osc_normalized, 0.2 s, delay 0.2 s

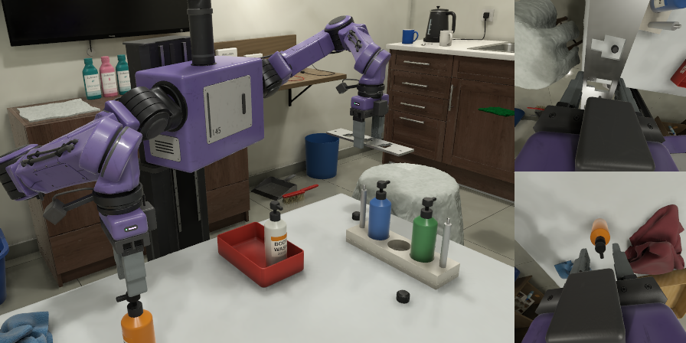R 372 -569 185, 0 0 -100, 90 -43 0, 44. L 444 189 210, -1 0 -100, -34 -94 0, 58. Base. Camera 895 -959 594, -54 76 -36, 82 57 -3

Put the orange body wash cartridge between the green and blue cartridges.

[0.002, 0.001, -0.126, 0.000, 0.001, -0.016, 0.06, 0.000, 0.000, 0.000, 0.000, 0.000, 0.000, -0.01, 0.000, 0.000, 0.000]
